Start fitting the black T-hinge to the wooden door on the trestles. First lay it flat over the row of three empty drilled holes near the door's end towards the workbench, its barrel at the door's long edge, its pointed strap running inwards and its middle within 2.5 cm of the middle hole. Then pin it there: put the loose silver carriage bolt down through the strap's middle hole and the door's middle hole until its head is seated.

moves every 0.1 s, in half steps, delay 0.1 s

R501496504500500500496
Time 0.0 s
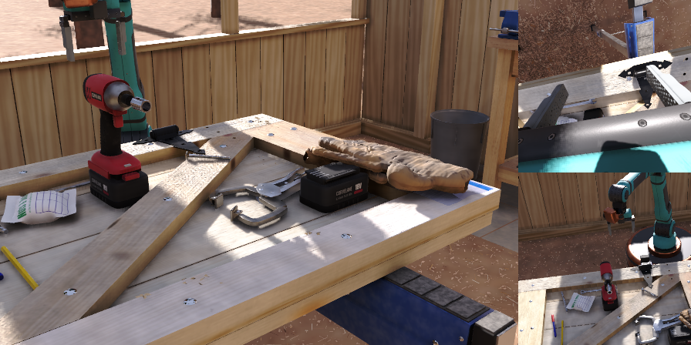C521 R409558587500600500579500561110

R505502502500506500500
R511508502500516500495
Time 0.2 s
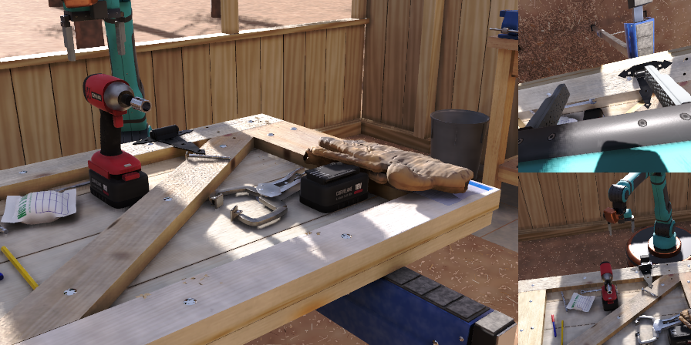C521 R410558587500600500580500560106

R522518501500528500500
R529524503500536500495
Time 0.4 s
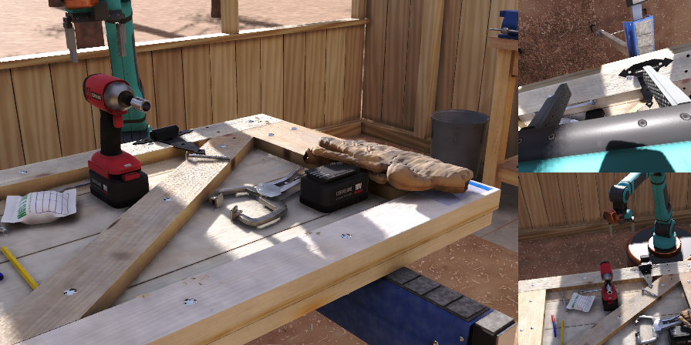C521 R411559587500600500584500554101

R534528501500540500500
R534528501498542501495
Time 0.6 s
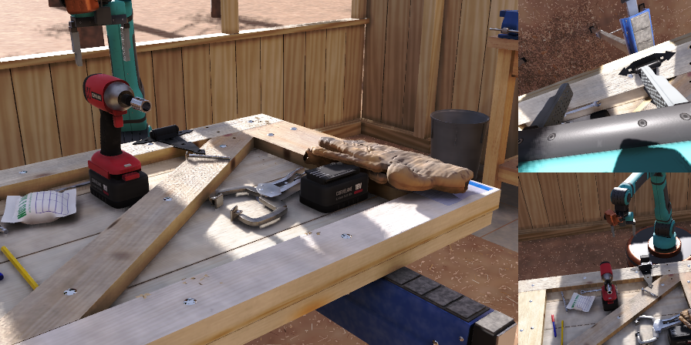C521 R414562587500600500590500543096

R534528501500544500500
R535528502500544500494
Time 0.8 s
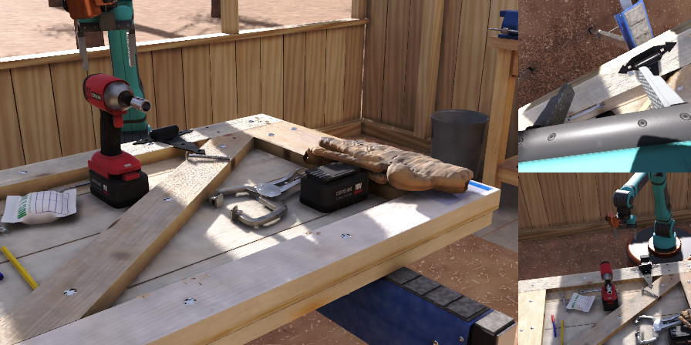C521 R417565587500600500595500531091

R534530501500544500500
R536530500500542500495
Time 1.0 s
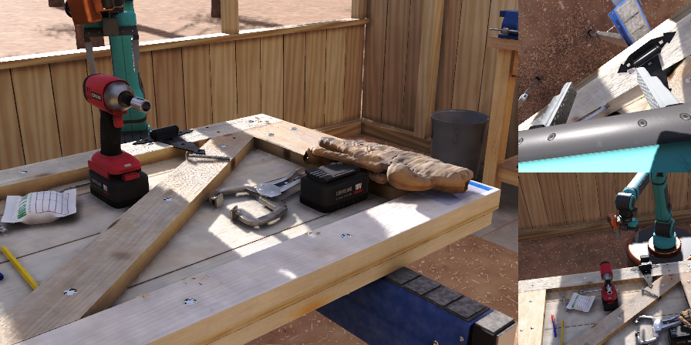C521 R420568586500600500599500517085

R534530501500542500500
R534530501500544500494
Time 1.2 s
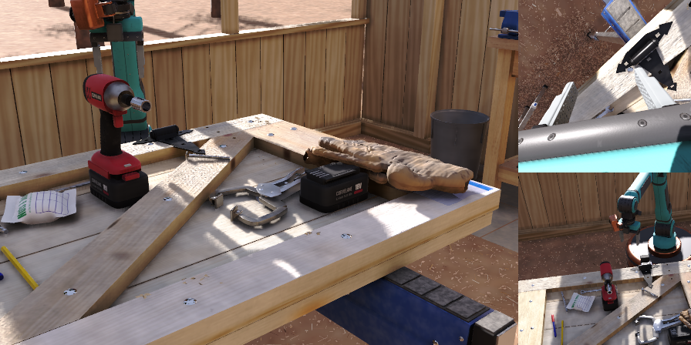C521 R423571586500600501600500504080

R534528501498544501500
R537528502498544501495
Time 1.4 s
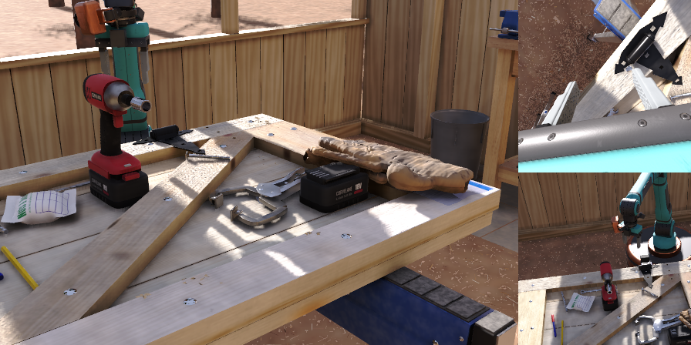C521 R426574586500600500599500490074

R536530500500542500500
R534530501500542500495
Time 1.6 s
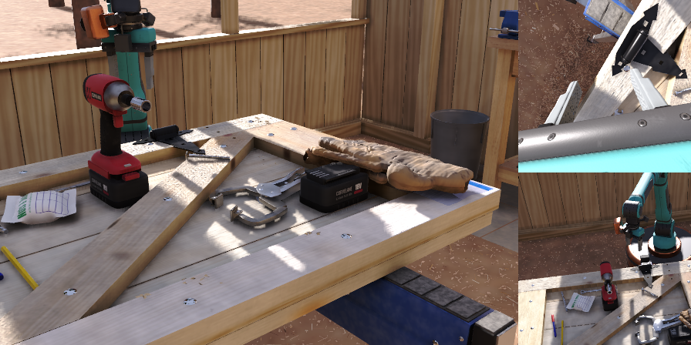C521 R430577586500600500597500477069

R534530501500542500500
R535528502500544500494
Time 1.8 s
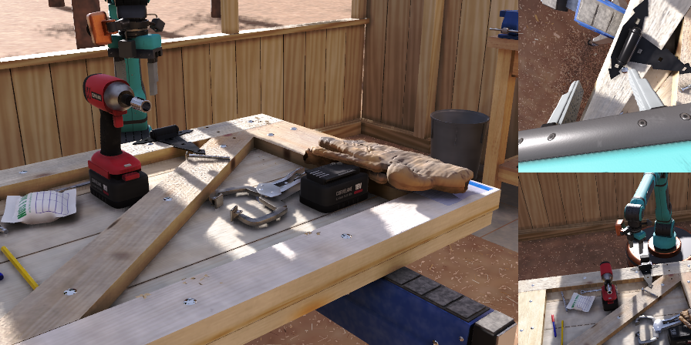C521 R433580585500600500593501464064

R534528501499544498500
R534528501500544500495
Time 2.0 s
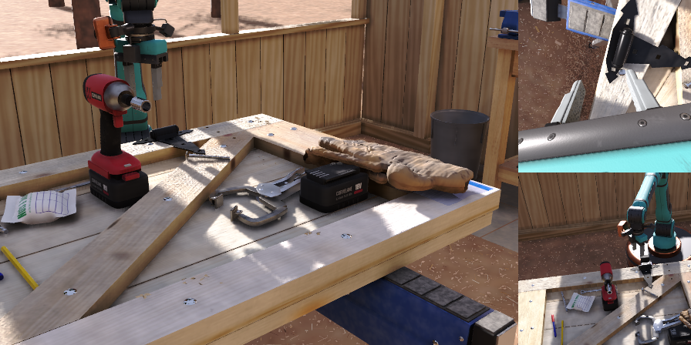C521 R436582585500600500587500451058

R534528501500542500500
R536528500500542500496
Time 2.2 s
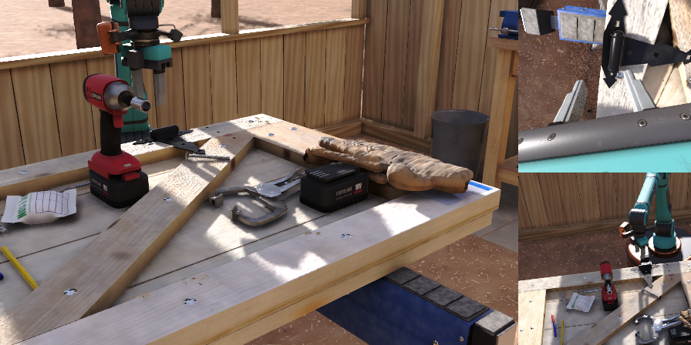C521 R439585585500600500580500440053

R532528501500540500500
R528524501500536500500
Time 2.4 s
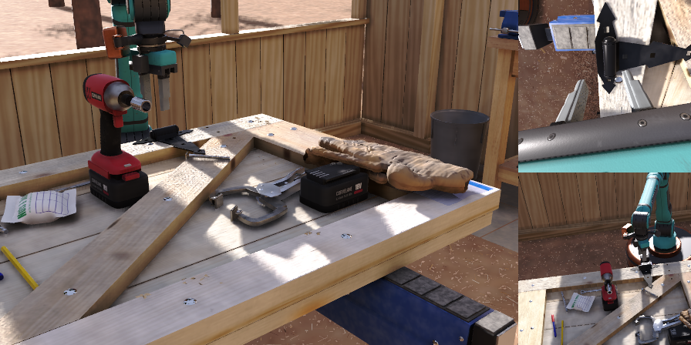C521 R442588585500600500572500430049

R520516502500524500500
hold
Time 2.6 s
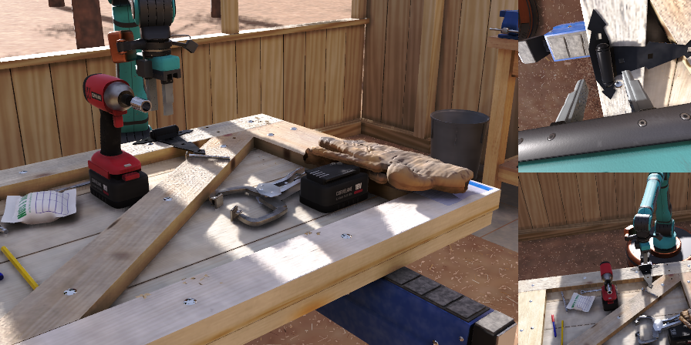C521 R444590585500600500565501424049

hold
hold
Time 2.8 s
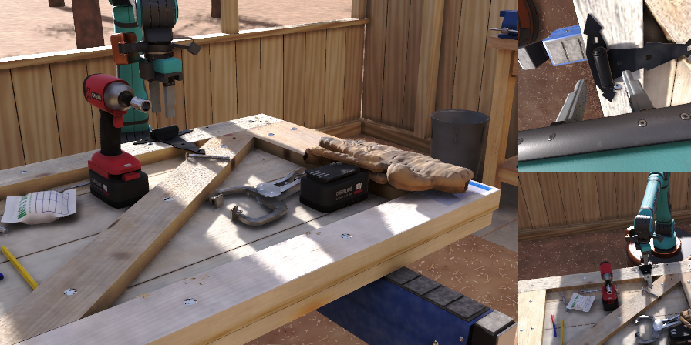C521 R444590585500600500564500423049

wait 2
R501494504
R500494506
hold
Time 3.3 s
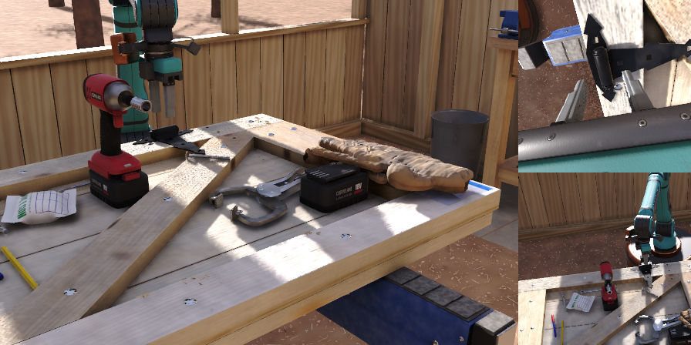C521 R444590585500600501564501423049

R499496504
hold
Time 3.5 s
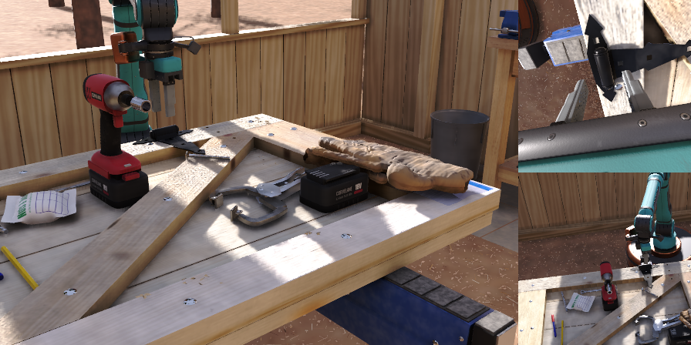C521 R444590585500600500564500423049

hold
R501514502498502501500
R501532502498502501496
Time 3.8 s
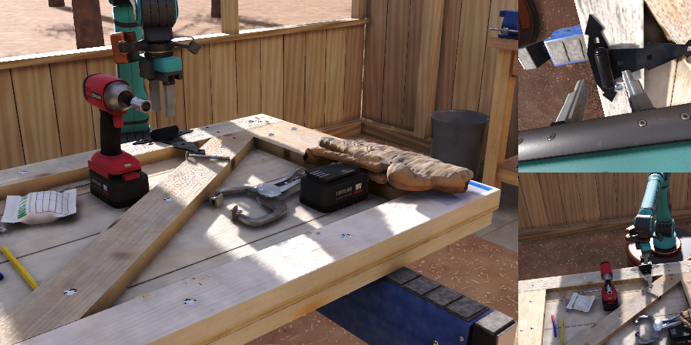C521 R444590585500600500564500423049

R500544500
R500544500
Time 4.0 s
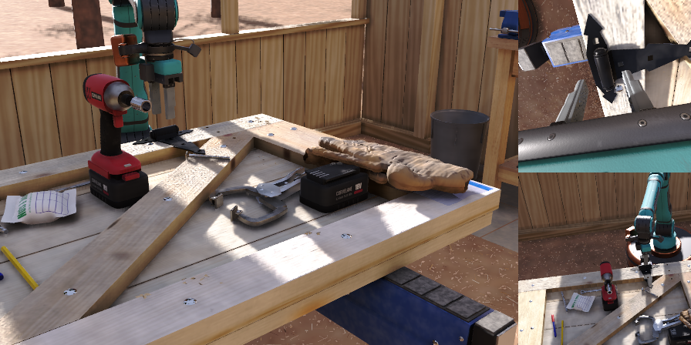C521 R444594585500600500563500423045

R501538502
R501530502
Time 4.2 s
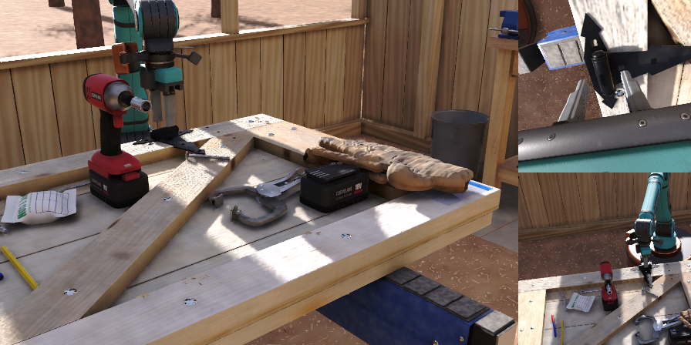C521 R444598585500600500563500423045

R501518502
hold
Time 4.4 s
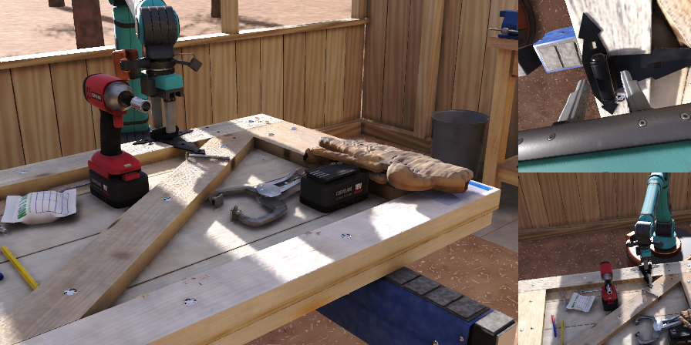C521 R444601585500600500563500423045

R501500502
hold
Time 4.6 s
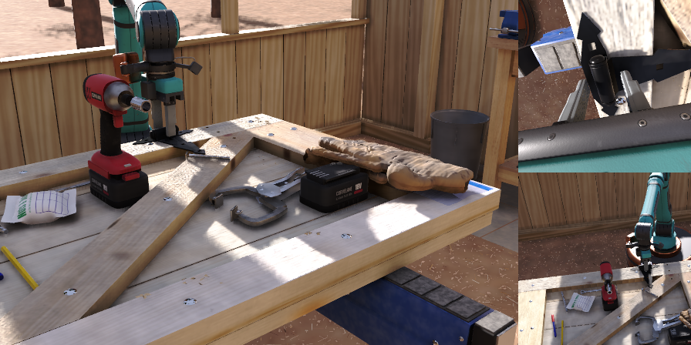C521 R444602585500600500563500423045

R501498502499500498460
R501498502499500498460
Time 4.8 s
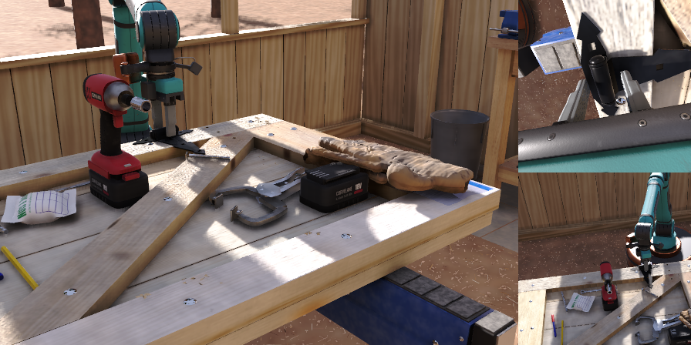C521 R444602585500600500563500423040

R499496503500500500461
hold
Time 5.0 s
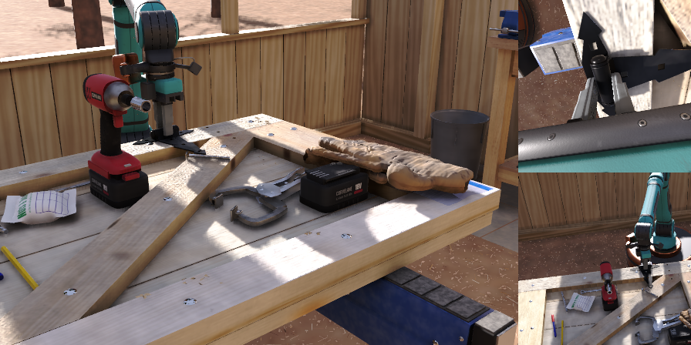C521 R444602584500600500563500423021

hold
hold
R501496504
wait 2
R504478511
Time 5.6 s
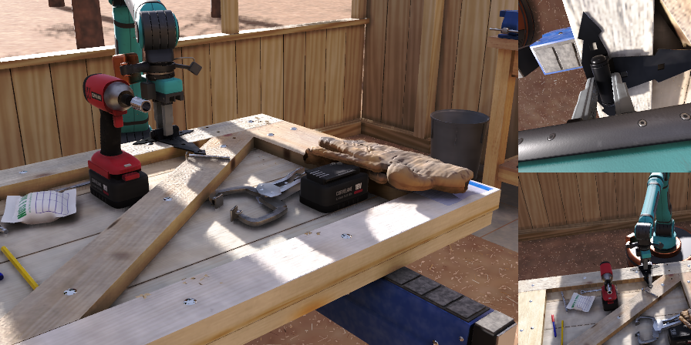C521 R444602585500600500563500422021

R512464523500500500500
R527462546500502500500
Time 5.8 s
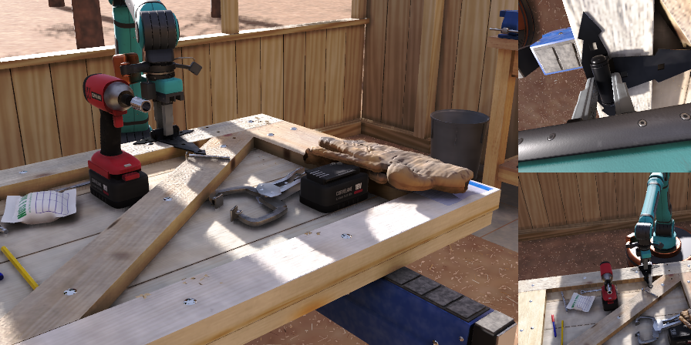C521 R445601585500600500563500423021

R539474567
R545490579500504500500
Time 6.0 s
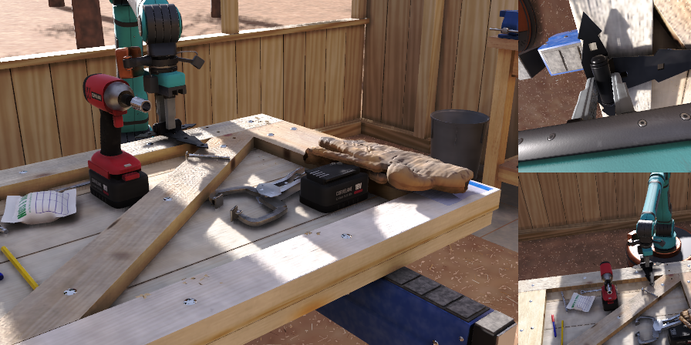C521 R447598589500600500563500422021

R548496581499504498500
R542498570499504498500
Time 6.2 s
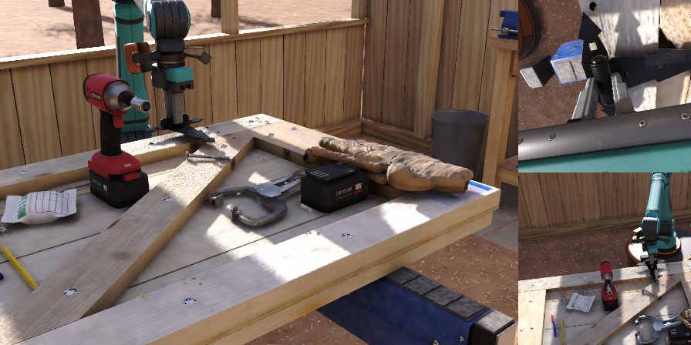C521 R451597596500600500562500421021

R533496556
R519496536
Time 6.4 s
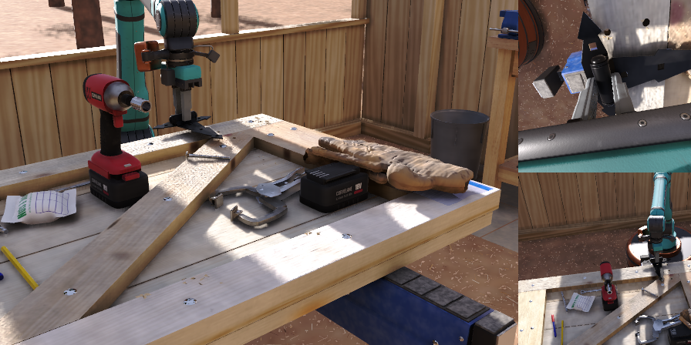C521 R455598602500600500561500421021

hold
hold
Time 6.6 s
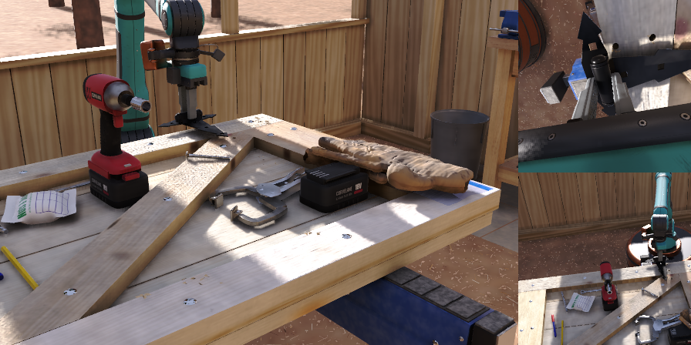C521 R457598605500600500561500421021

hold
hold
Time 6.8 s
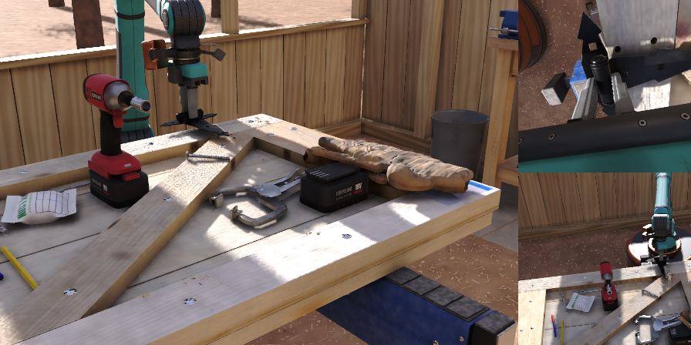C521 R457598605500600500561500421021

hold
R512500511
R523506522
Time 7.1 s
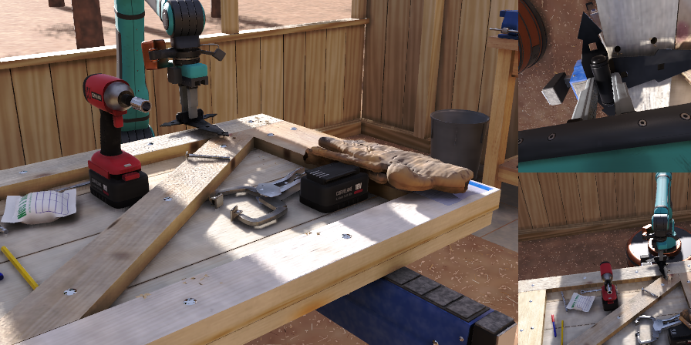C521 R457598606500600500561500421021

R529508528
R526508527
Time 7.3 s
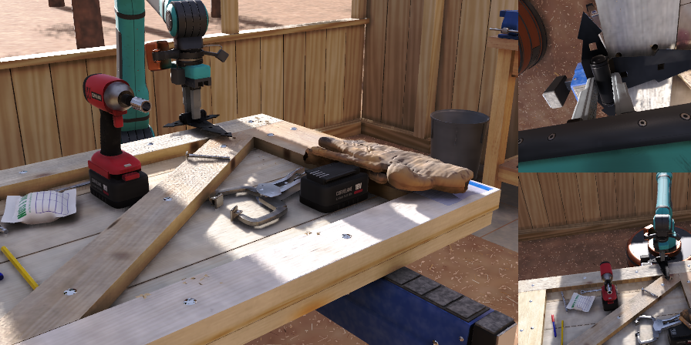C521 R460599608500600500561500421021

R522510520
R513512512
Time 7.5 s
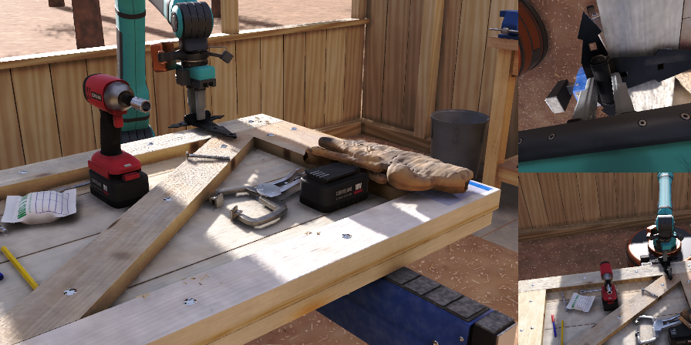C521 R462600610500600500561500421021

hold
R501500504
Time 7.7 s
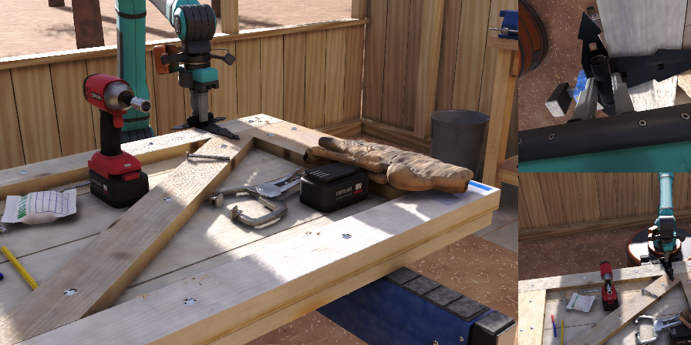C521 R463602610500600500561499421021

hold
hold
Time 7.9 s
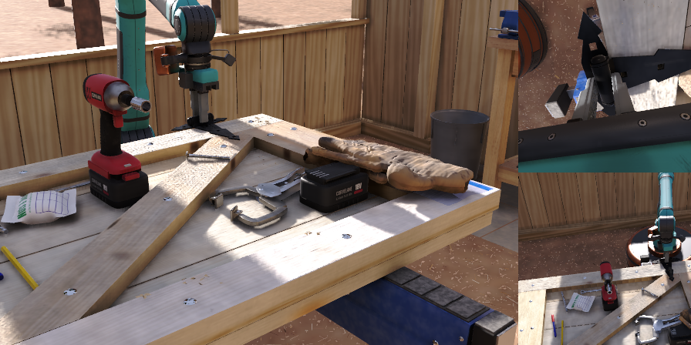C521 R463602610500600500561499421021

R501498502501500502516
hold
hold
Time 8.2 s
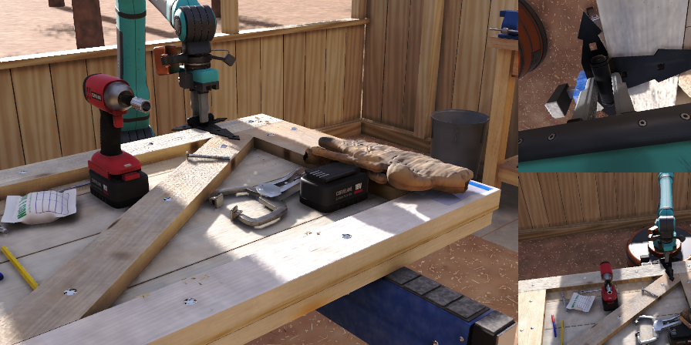C521 R463602610500600500561500421031

R499498503500500500500
R500494500
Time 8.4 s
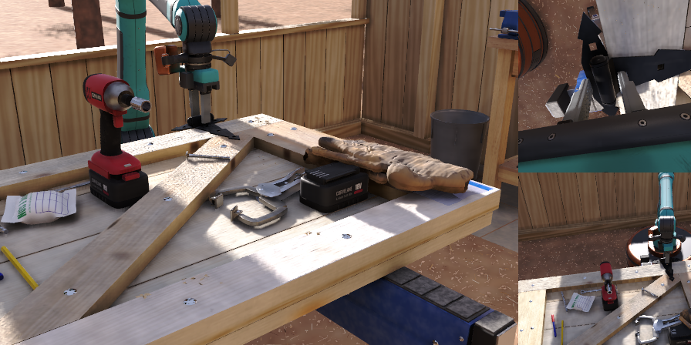C521 R463602610500600500561500421037

R500470494
R502444480499504498500
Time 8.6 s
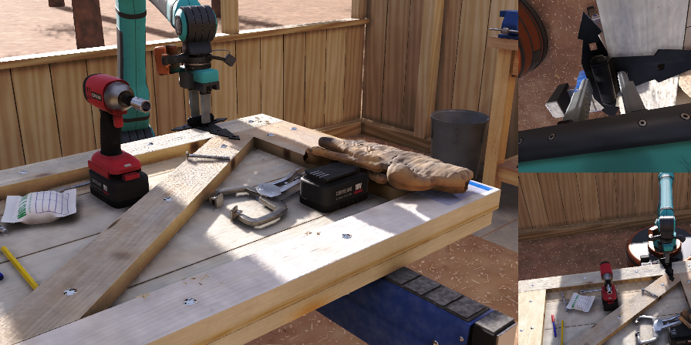C521 R463601610500600500561500421037

R503442454502512489500
R504458428505522479500
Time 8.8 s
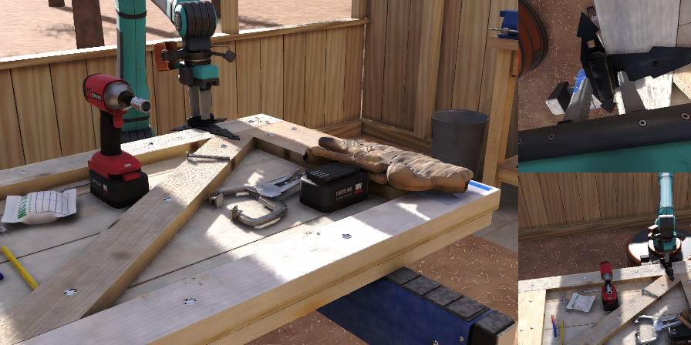C521 R463596608501600500560499420037

R506478411507530472500
R507488406506534468497
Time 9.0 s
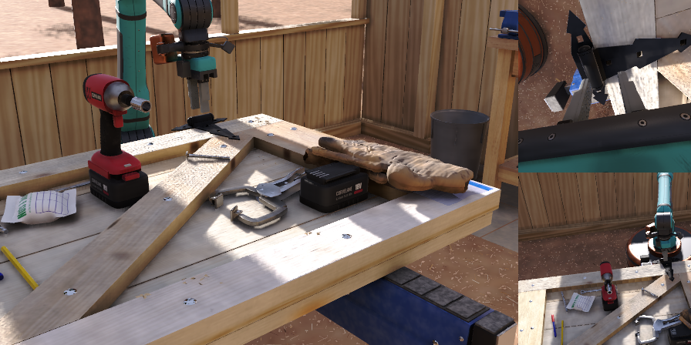C521 R464593601508600501554497416037

R507490406506534468500
R507490406506534468497
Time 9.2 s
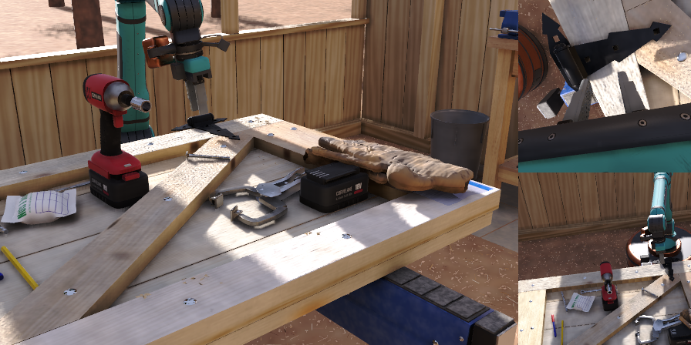C521 R464592592518598502544494410034

R509490406506534468500
R508492404506534468500
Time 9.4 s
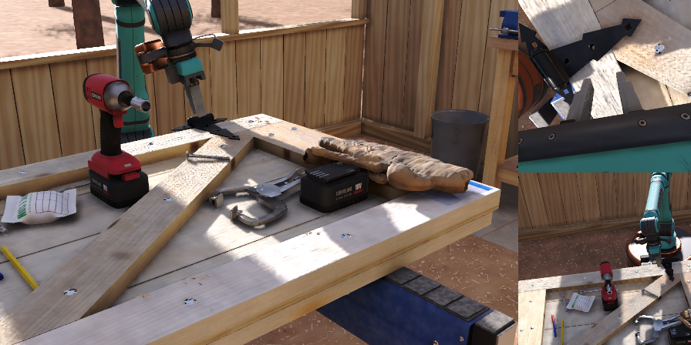C521 R465591584527596502534492406033

R510498397506534468500
R510506390506534468500
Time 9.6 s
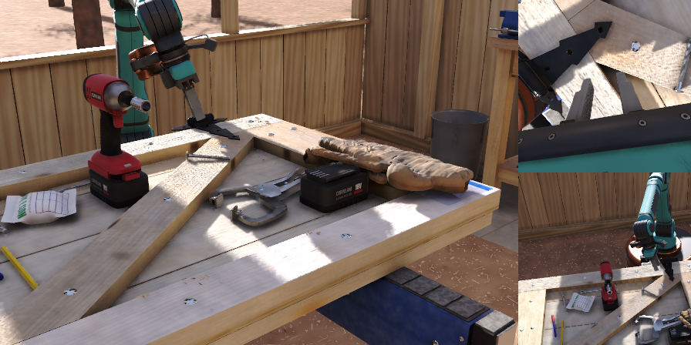C521 R466591575536593500522492403033

R509512382506534468500
R507516383504532469500
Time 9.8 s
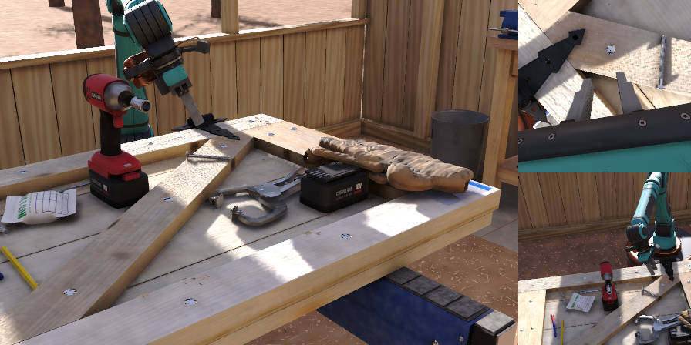C521 R466592565545589498511492401033

R505514394503528473500
R504512416503522478500
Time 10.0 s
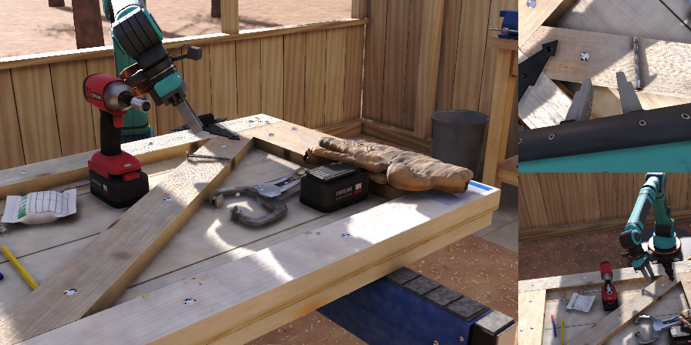C521 R467594554553585495501493400033

R503506450502514487500
hold
